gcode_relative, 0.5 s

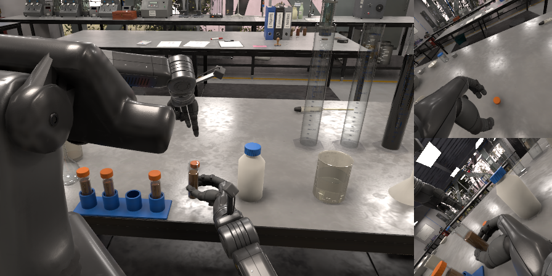R 443 343 78, -25 97 -9, 97 25 0, 23, tips 15 27 124, 23 65 125, 6 65 125, -10 43 56, -22 42 51. L 535 468 177, 17 -8 -98, -42 -91 0, 51, tips 15 -14 125, 24 -80 125, 7 -80 125, -10 -40 66, -22 -40 59. Camera 8 -229 568, 57 69 -44, 77 -64 0

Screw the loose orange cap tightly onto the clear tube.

T1 G91 G1 X0.3 Y-0.2 Z-0.1 A0.0 B0.0 C0.0 S8.2
T2 G91 G1 X37.4 Y46.0 Z-67.7 A2.3 B5.6 C-2.9 S51.3
